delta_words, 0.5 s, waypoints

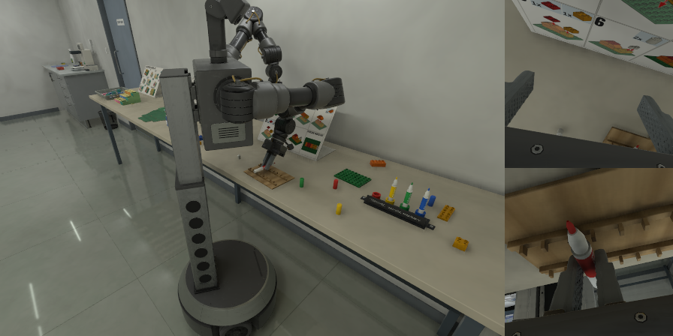R 47 568 1049, -44 82 -36, 63 0 -78, 14. L 101 408 1371, -1 100 0, 74 0 -67, 110. Base. Camera 606, -1 48 88, 100 2 0

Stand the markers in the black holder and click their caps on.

R right 63 up 64 near 38 tipaway 7 cw 6 tipright 10 close 14 L right 0 B500500500
